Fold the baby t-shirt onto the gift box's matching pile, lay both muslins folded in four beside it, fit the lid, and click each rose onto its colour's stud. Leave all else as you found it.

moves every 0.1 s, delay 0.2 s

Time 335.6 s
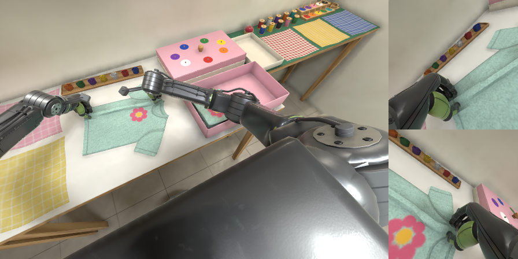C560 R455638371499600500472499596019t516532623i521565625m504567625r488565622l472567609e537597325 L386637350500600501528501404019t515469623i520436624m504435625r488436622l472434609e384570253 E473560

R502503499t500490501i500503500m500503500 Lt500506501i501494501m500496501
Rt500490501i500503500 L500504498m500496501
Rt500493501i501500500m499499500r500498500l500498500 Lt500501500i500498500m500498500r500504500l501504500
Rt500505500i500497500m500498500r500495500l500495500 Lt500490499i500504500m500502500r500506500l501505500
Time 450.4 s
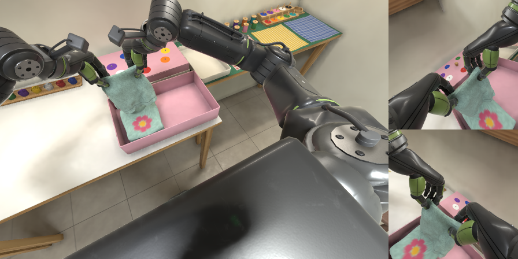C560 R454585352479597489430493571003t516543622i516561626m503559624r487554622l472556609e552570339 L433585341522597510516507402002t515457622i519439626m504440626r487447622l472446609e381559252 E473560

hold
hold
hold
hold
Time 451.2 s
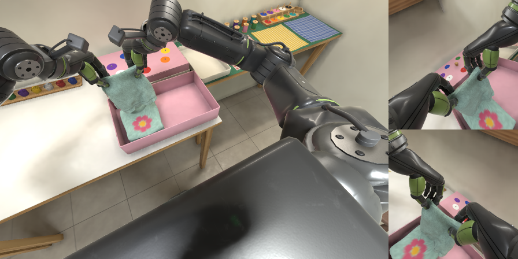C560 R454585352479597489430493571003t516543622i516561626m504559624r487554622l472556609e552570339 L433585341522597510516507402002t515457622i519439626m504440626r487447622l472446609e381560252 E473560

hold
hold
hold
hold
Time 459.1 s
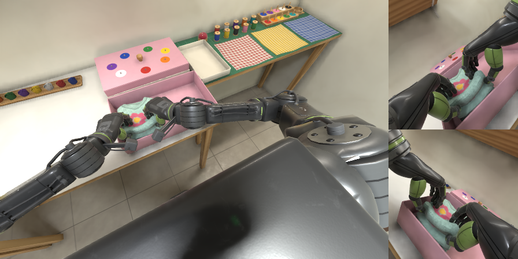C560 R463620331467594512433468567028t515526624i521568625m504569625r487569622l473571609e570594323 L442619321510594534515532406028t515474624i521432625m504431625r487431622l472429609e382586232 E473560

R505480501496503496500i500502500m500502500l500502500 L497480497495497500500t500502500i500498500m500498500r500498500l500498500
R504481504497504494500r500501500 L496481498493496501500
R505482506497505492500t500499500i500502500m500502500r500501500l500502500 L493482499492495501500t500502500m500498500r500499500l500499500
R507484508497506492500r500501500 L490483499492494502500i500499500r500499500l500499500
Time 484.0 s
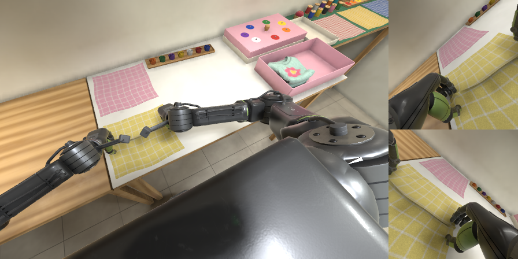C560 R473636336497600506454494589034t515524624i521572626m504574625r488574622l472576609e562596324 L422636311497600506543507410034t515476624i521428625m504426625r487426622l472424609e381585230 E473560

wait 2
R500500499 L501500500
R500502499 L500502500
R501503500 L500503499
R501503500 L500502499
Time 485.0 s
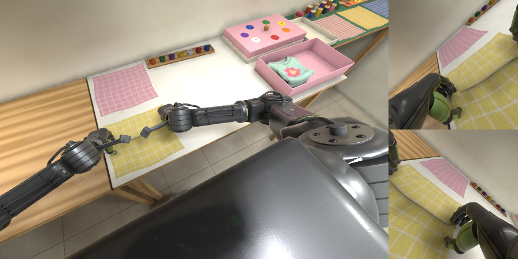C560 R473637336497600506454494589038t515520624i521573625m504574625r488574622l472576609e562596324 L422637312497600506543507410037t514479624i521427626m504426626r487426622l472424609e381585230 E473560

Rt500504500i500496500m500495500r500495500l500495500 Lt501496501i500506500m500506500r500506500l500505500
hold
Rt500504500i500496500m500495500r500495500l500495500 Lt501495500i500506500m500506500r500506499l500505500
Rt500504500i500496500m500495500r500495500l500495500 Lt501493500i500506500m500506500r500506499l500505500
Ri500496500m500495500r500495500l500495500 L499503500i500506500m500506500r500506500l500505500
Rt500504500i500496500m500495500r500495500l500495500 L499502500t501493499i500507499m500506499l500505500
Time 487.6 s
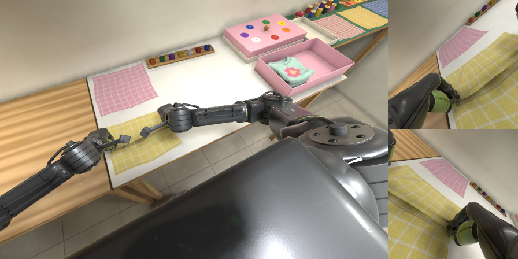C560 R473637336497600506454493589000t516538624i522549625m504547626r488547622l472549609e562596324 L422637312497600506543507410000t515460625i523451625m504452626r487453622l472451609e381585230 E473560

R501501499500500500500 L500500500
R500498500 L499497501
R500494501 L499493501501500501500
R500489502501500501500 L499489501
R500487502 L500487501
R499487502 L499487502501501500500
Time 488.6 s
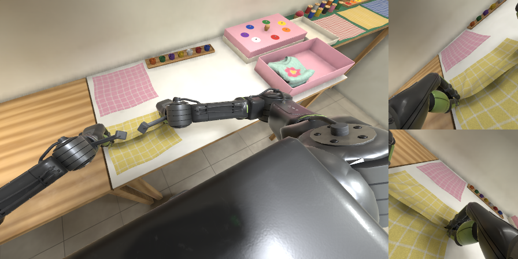C560 R472631338496600508455491589000t516538624i522549625m505547625r488547622l472549609e561595325 L421631313496600507542508410000t515460625i523450625m504452626r487453622l472451609e380583230 E473560

R499490502501500501500 L500490501501500500500
R500492501 L500492500
R500495500
L500498500
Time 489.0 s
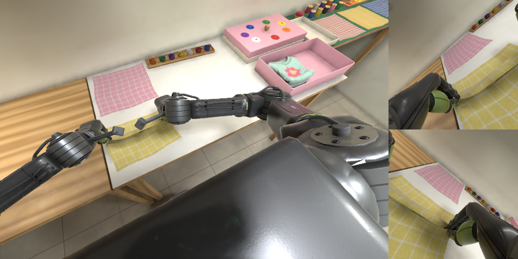C560 R471627339495600509455490589000t515538624i522549625m505547625r488547622l472549609e560594326 L421626314496600509542510410000t515460625i523450625m504452626r487453622l472451609e379582231 E473560

hold
hold
hold
hold
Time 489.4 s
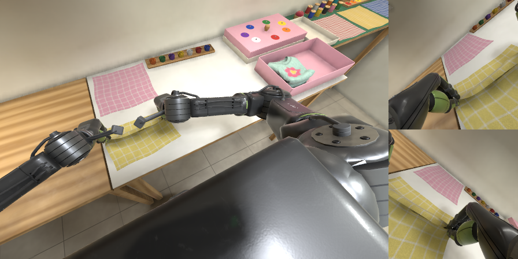C560 R471626339495599509455490589000t516538624i522549625m505547625r488547622l472549609e560593326 L420625314496600509542510410000t515460625i523450625m504452626r487453622l472451609e379581231 E473560

R501496500 L501496499501500500500
R501492500501500500500 L501492500
R500487501502500501500 L500487500501500501500
R499484502 L499484501501500501500
R499481503502500501500e497491507 L499481502502500501500e497491504
R499479504502500501500 L498480503502500501500
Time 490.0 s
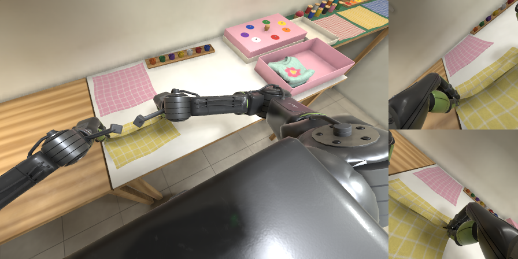C560 R471623339495599510455489588000t515538624i522549625m505547625r488547622l472549609e559593327 L420622314495599510542511410000t515460625i523450625m504452626r487453622l472451609e379581231 E473560

R498479505502500501500 L498480504502500501500
R497481506502500501500 L498481505502500501500
R497483506502500501500 L498483506502500501500
R497485507502500501500 L497484506502499501500
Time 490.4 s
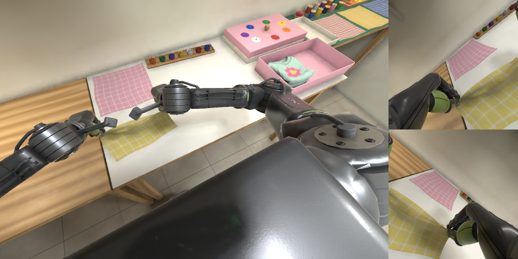C560 R470614341493599513455486588000t515539624i522549625m505547625r488547622l472549609e558589330 L419614316494599513542514410000t515460625i523450625m504452626r487453622l472451609e378577233 E473560

R497487508502500501500 L496487507503499501500
R496489508503500501500 L496489507503500501500
R495490509503500501500 L496489508503500501500
R495490510503500501500 L496489510503500502500
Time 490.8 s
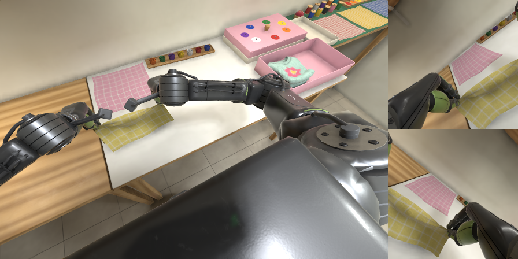C560 R469608345492598515455483588000t515539624i522549625m505547625r488547622l472549609e556587331 L418608319492598516542518411000t515460625i523450625m504452626r487453622l472451609e378575235 E473560

R495490512503500502500 L495491511
R494490513503500502500 L494491512502500501500
R493491514502500501500 L493491513503500501500
R492492514502500501500 L492492514503500502500e500495505
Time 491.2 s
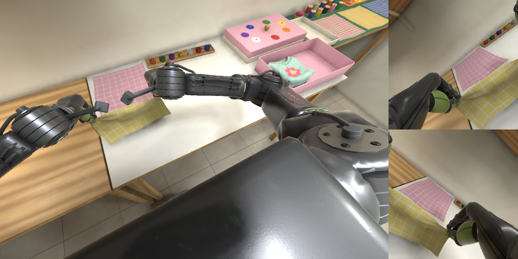C560 R466604349490598520455478587000t515539624i522549625m505547625r488547622l472549609e555585332 L416604324490598519542522412000t515460625i523450625m504452626r487453622l472451609e378574236 E473560

R492493516503500502500 L492493516503500502500e500495506
R492494517503500502500 L492493517503500501500
R492495518503500502500e494494503 L492494518503500501500
R491495518503500501500 L491495518503500501500
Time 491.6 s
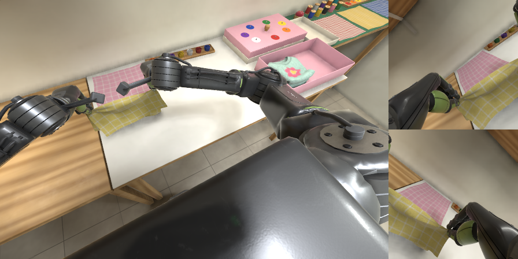C560 R463601356488597523456474586000t515539624i522549625m505547625r488547622l472549609e553583333 L412601330489597523541526413000t515460625i523450625m504452626r487453622l472451609e378572239 E473560

R492496517503500501500 L491497516503500501500
R492497515 L492497514
R494498511502500501500 L495497511502500501500
R496499507 L497498508
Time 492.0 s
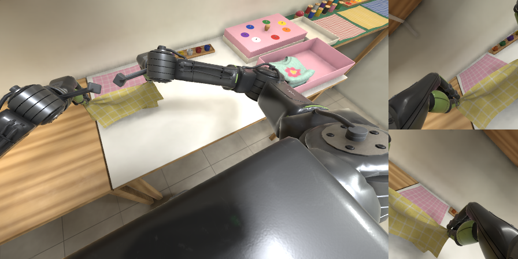C560 R459600364487596526456471585000t515539624i522549625m505547625r488547622l472549609e550581334 L408600338487596527541530414000t515460625i523450625m504452626r487453622l472451609e379572241 E473560

R499499503 L498499504
hold
hold
hold
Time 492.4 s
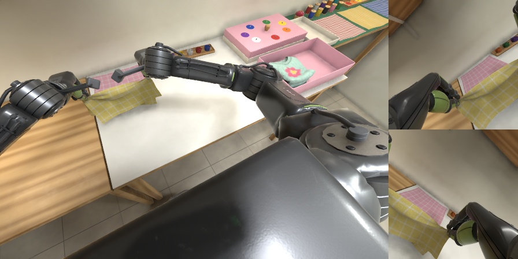C560 R457599368486595528457469585000t515539624i522549625m505547625r488547622l472549609e549581335 L406599342487595528541531414000t515460625i523450625m504452626r487453622l472451609e380572243 E473560

R501499500
hold
hold
hold
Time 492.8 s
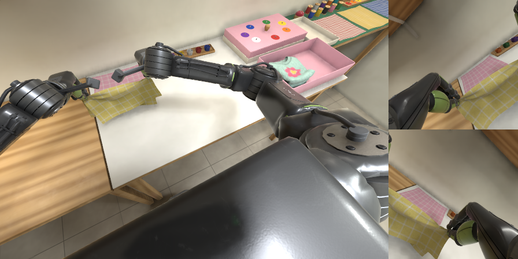C560 R457599368486595528457469585000t515539624i522549625m505547625r488547622l472549609e549581335 L406599342487595528541531414000t515460625i523450625m504452626r487453622l472451609e380572243 E473560

hold
hold
hold
hold
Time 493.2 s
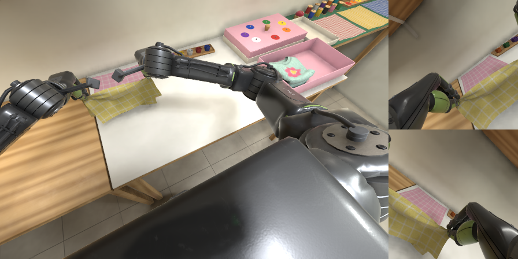C560 R457599368486595528457469585000t515539624i522549625m505547625r488547622l472549609e549581335 L406599342487595528541531414000t515460625i523450625m504452626r487453622l472451609e380572243 E473560

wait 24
R502500498 L502500497
R504501496 L504501496
R506502494501500501500 L505503494501500501500
R507503493 L506504493
R508505491 L507505491
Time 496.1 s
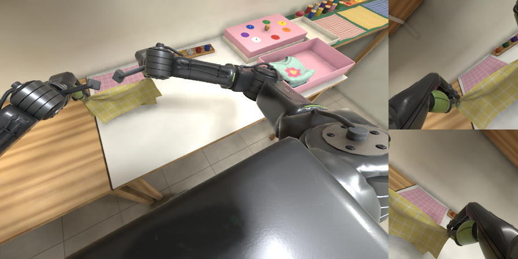C560 R457600368486595528457469585000t515539624i522549625m505547625r488547622l472549609e550581334 L407600341487595528541531414000t515460625i523450625m504452626r487453622l472451609e380572243 E473560

R509506490501500501500 L508506490501500501500
R509508489 L509508489
R508508488501499501500 L509509488501500500500
R507509487e509504497 L508509487502500501500e499504492
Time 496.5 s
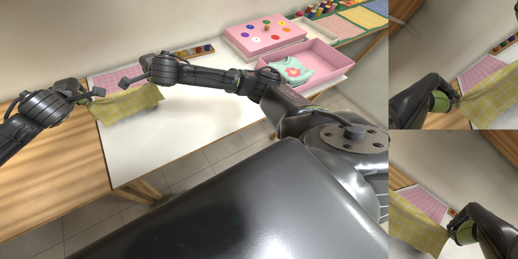C560 R460602364485594529457467584000t515539624i522549625m505547625r488547622l472549609e553584333 L409602338485594530540533415000t515460625i523450625m504452626r487453622l472451609e380575241 E473560

R507509487501500501500e508504497 L507509487
R507510487 L506509488
R507511487501500500500 L506511488501500500500
R506510488501500501500 L507510488
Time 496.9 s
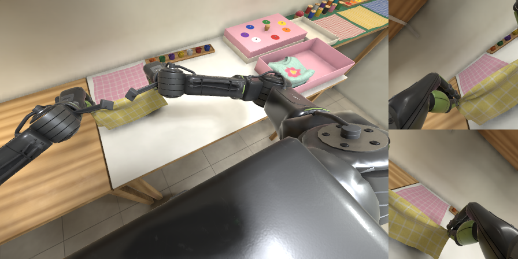C560 R463606360484594531457465583000t515539624i522549625m505547625r488547622l472549609e557586331 L412606334485594532540535415000t515460625i523450625m504452626r487453622l472451609e379577238 E473560

R506511488501500501500 L507511487
R507510488 L507511487501501501500
R507510487501500500500 L507511488
R506511487 L507510488
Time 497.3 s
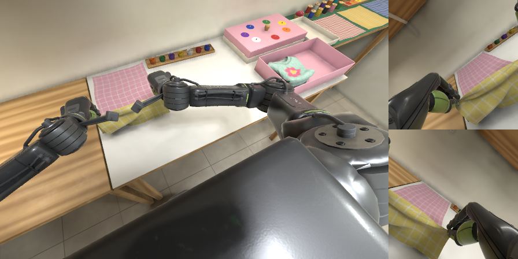C560 R466611355483593532458464583000t515539624i522549625m505547625r488547622l472549609e560589329 L415611328485593533540536416000t515460625i523450625m504452626r487453622l472451609e379580234 E473560

R506511488 L506510488
R506511488 L506511488
R507510488 L507511488
R507510488 L506510488
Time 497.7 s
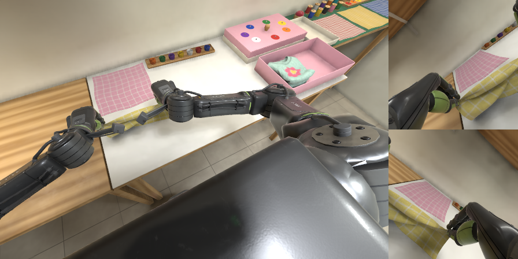C560 R468616350483593533458463583000t515539624i522549625m505547625r488547622l472549609e562592326 L417616323484593534539537416000t515460625i523450625m504452626r487453622l472451609e380583231 E473560

R506511488e506503496 L506511488e501503494
R506511488 L506511488e501503495
R506510488 L506511488e502505494
R506511488 L506511488e502506494
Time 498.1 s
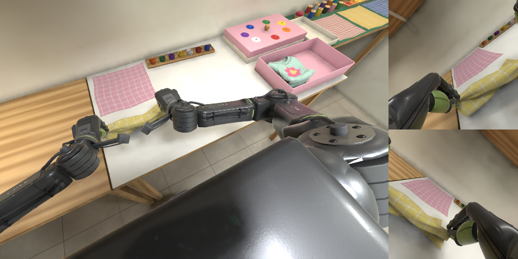C560 R471621345483593533458463583000t515539624i522549625m505547625r488547622l472549609e565595324 L420621319484593534539537416000t515460625i523450625m504452626r487453622l472451609e380585228 E473560

R506511488 L507510488
R507511488 L507510488
R507510488 L506511488
R506510488 L506511488
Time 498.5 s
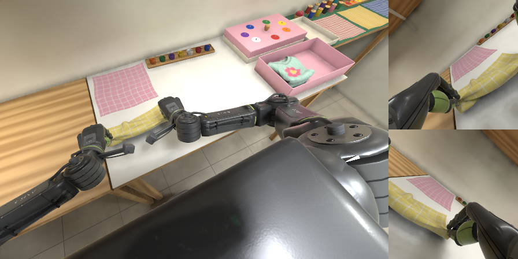C560 R473626340483593533458463583000t515539624i522549625m505547625r488547622l472549609e567597322 L422626314484593534539537416000t515460625i523450625m504452626r487453622l472451609e381587225 E473560

R506510488 L506510488
R506510489 L506509489
R506509489 L506509490
R505507490 L505508491
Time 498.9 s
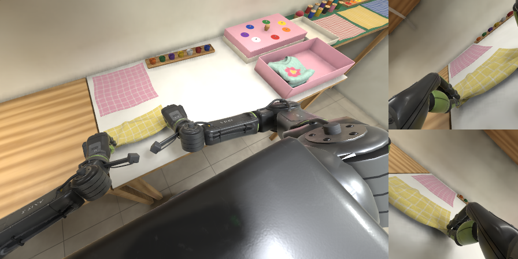C560 R476631335483593533458463583000t515539624i522549625m505547625r488547622l472549609e569600319 L425631309484593534539537416000t515460625i523450625m504452626r487453622l472451609e382590222 E473560

R504506492 L504506492
R503504494 L503504494
R502503496 L503503496
hold
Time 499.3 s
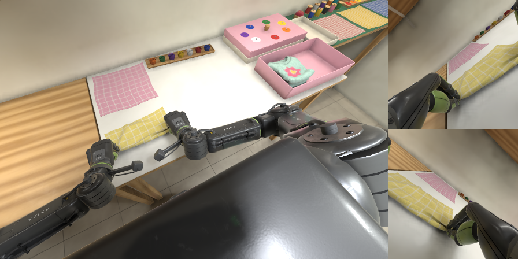C560 R478635332483593533458463583000t515539624i522549625m505547625r488547622l472549609e571601316 L427635305484593534539537416000t515460625i523450625m504452626r487453622l472451609e383592220 E473560

R501500499 L501500499
hold
hold
hold
R500498499499500500500 L500498499
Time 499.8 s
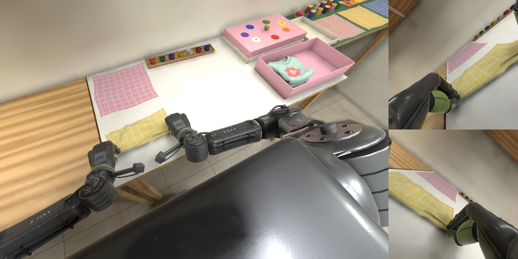C560 R478636331483593533458463583000t515539624i522549625m505547625r488547622l472549609e571602315 L427636304484593534539537416000t515460625i523450625m504452626r487453622l472451609e384593220 E473560

R501497499t501513495i498494497m500498498r500502500l500502500 L501497499499500500500t501484494i497507497m500503498r500498500l500498500
R501496499499499500500t500503498i499504500m499507499r500508500l501505500 L501496499t500497497i498498499m500494499r500492500l500493500
R501496499499500500500t500499500i499507500m499509500r500511501l499508500e500495504 L501496499499500499500t500501499i499496500m500493500l500492500
R500496499499500500500t500492500i499509499m500514500r500513500l500512500e498496504 L501496499t501510500i499485501m500487500r501490500l500487500
R500497499499500499500t501490501i500515500r500508499l500509500 L501496499499499499500t501511500i499487500m500489500r500492500l500491500
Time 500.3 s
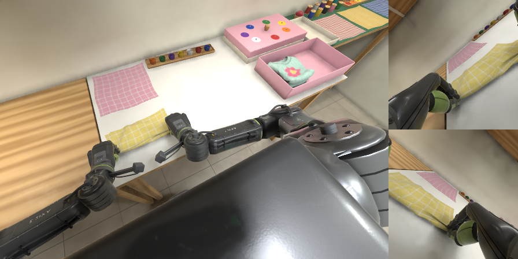C560 R478635330483593532457464583000t515539624i521549625m504549625r488550622l472551609e571601316 L427635304484593533539536415000t514460625i522449626m504450625r487450622l472449609e384592220 E473560

R501498499499500499500t500494501i500510500r500505499l500507500 Lt500508500i499492499m500493500r500493500l500493500
Ri500504500l500503500 Lt500502500i500500499m500498500
Ri500499500 Li500502500r500498500
hold
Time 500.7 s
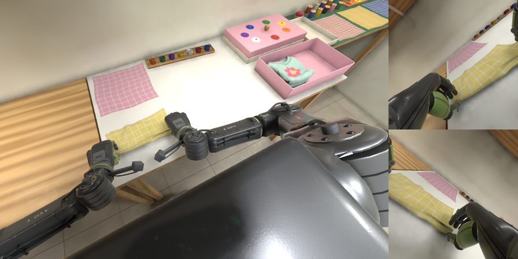C560 R478634330484594530457465583018t515531624i521564626m504562625r488562621l472563609e571601317 L428634304485594531540535415018t515469624i521436625m504437625r487439622l472436609e383592220 E473560

R500498499t500499499i500501500m500501500r500501500l500502500 Lt500501500i500499500m500499500r500498500l500499500
R500494500498500499500t500499500i500501500 L500495500499500500500t500501500i500499500
R500489500497500499500t500496500i500504500m500504501r500504500l500504500 L500490500497500499500t500503500i500496500m500497500r500496500l500497500e496493506
R500483501495500498500 L499484501495501498500i500497500
R500481502494500496500t500497500i500503500m500503500r500504500l500503500 L498482501494501497500t500503500i500497500m500497500r500497500l501496500
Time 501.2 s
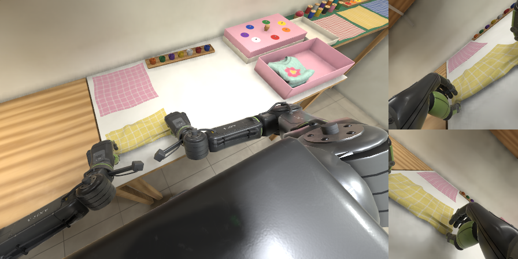C560 R478633330485594529457467584019t515530624i521564625m504564625r488564621l472566609e570600317 L427634304485594531540534415018t515470624i521437625m504436625r487436622l472434609e383592221 E473560

R498485504494500496500r500502500 L497485501494500497500m500498500
R496490506494500497500t500498500i500501500m500502500l500502500 L496489503494500497500t500502500i500498500m500498500r500498500l500498500
R494493512495500497500m500501500 L494492507494500497500
R491495518496501497500i500501500m500501500r500501500 L491493512495500498500t500502500m500499500l500499500
